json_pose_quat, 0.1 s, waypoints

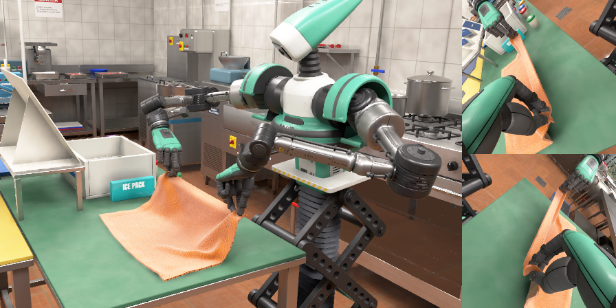R 415 -187 124, 2 0 -100, -2 100 0, 1, tips 15 35 125, 24 50 125, 7 51 125, -10 43 56, -22 42 51. L 407 171 123, 2 0 -100, -1 100 0, 0, tips 14 -39 125, 25 -50 126, 6 -52 125, -10 -43 56, -22 -42 51. Base. Camera 1044 1118 548, -53 -82 -24, -84 54 3
{"right": {"position": [0.415, -0.187, 0.124], "rotation": [0.010, -0.009, 1.000, 0.000], "gripper": 0.001, "thumb": [0.015, 0.035, 0.125], "index": [0.024, 0.050, 0.125], "middle": [0.007, 0.051, 0.125], "ring": [-0.010, 0.043, 0.056], "little": [-0.022, 0.042, 0.051]}, "left": {"position": [0.407, 0.171, 0.123], "rotation": [0.010, -0.005, 1.000, 0.002], "gripper": 0.000, "thumb": [0.014, -0.039, 0.125], "index": [0.025, -0.050, 0.126], "middle": [0.006, -0.052, 0.125], "ring": [-0.010, -0.043, 0.056], "little": [-0.022, -0.042, 0.051]}, "base": [0.000, 0.000, 0.000]}

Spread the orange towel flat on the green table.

{"right": {"position": [0.376, -0.188, 0.086], "rotation": [0.039, -0.011, 0.999, 0.000], "gripper": 0.000, "thumb": [0.020, 0.070, 0.107], "index": [0.019, 0.034, 0.117], "middle": [0.004, 0.035, 0.116], "little": [-0.021, 0.041, 0.052]}, "left": {"position": [0.369, 0.171, 0.086], "rotation": [0.016, -0.003, 1.000, 0.000], "thumb": [0.019, -0.074, 0.106], "index": [0.019, -0.034, 0.118], "middle": [0.005, -0.037, 0.116], "little": [-0.021, -0.041, 0.052]}}
